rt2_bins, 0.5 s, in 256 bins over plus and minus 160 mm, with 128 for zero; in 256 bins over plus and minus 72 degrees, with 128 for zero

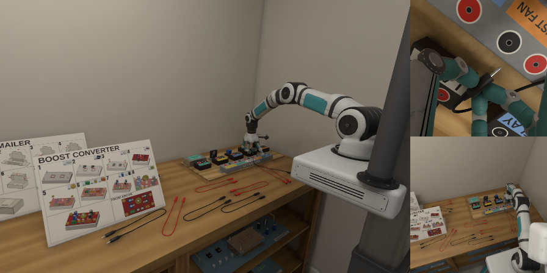R 745 -275 51, 5 -16 -99, 31 94 -14, 10, tips 0 -13 134, 101 -33 138, 7 11 133, -7 11 132, -102 -33 138. Base. Camera -198 864 570, 76 -59 -28, -60 -80 4

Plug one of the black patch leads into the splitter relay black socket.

0 117 132 124 128 128 128 255 128 128 128 128 128 128 128 128 128 127 128 129 128 128 128 128 128 128
